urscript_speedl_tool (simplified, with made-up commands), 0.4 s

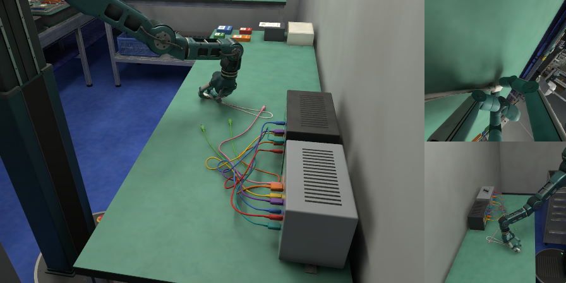R -29 625 1260, -56 69 45, -55 -72 42, 25, tips 0 30 107, 15 9 151, -13 8 150. Base. Camera 1488, -1 56 83, 100 1 0

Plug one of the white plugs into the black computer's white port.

speedl(in_tool([-0.001, 0.007, -0.007, 0.00, 0.00, 0.00]), a=5)
rq_move(235)
set_thumb([0.000, 0.000, 0.000])
set_index([0.001, 0.002, 0.011])
set_middle([-0.008, 0.004, 0.013])
set_base([0.000, 0.000, 0.000])
